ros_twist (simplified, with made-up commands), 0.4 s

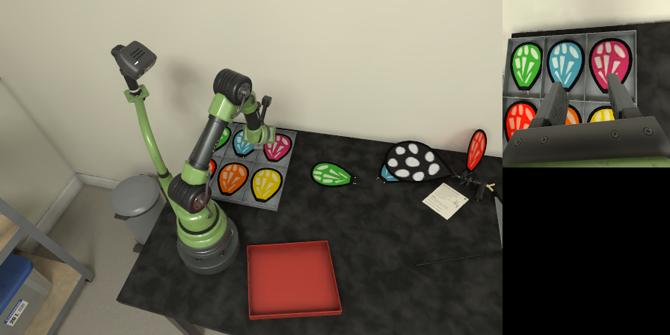R 302 197 140, 39 60 -70, 82 -58 -4, 56. Camera -48 -457 868, 27 58 -77, 87 -50 -7

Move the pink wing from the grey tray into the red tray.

twist: {linear: {x: 0.075, y: -0.045, z: -0.144}, angular: {x: -0.31, y: 0.18, z: -0.33}}
gripper: {position: 0.056}
